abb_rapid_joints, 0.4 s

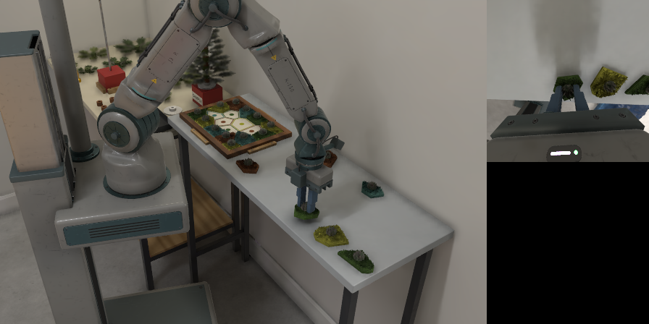R joints 31 31 14 122 -15 29 -34, 457 -137 824, 0 0 -100, 48 -88 0, 21. Torso joints 479. Camera 96 -1091 1621, 17 81 -55, 98 -21 -1
MoveAbsJ [30.5,30.7,13.8,122.2,-15.1,28.6,-33.7], vmax, fine, tool0;
g_MoveTo 21.4;
Set_torso [478.9];

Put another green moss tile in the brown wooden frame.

MoveAbsJ [22.4,23.2,15.1,126.8,-11.8,31.2,-22.9], vmax, fine, tool0;
g_MoveTo 18.3;
